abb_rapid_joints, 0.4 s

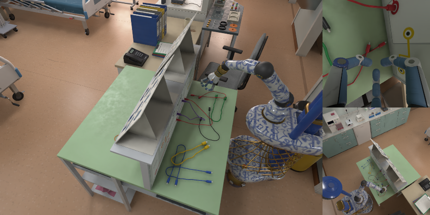R joints 150 -40 117 112 80 52 -34, 581 -87 102, 48 15 -87, 68 -68 25, 22, tips 0 -19 133, 17 10 132, -16 9 132. Torso joints 469. Base. Camera 529 1120 1185, 21 -62 -75, -95 -32 0
MoveAbsJ [149.6,-39.7,117.2,111.9,80.3,52.0,-34.2], vmax, fine, tool0;
g_MoveTo 22.1;
Set_thumb [0.0,-18.8,132.7];
Set_index [16.8,9.7,132.4];
Set_middle [-16.4,9.5,132.4];
Set_torso [468.9];
Set_base [0.0,0.0,0.0];

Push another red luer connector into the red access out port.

MoveAbsJ [146.8,-43.1,118.5,112.3,87.4,45.3,-27.8], vmax, fine, tool0;
g_MoveTo 22.0;
Set_thumb [0.0,-18.5,131.9];
Set_index [17.0,10.0,132.6];
Set_middle [-16.6,9.7,132.6];
Set_base [0.0,0.1,0.0];
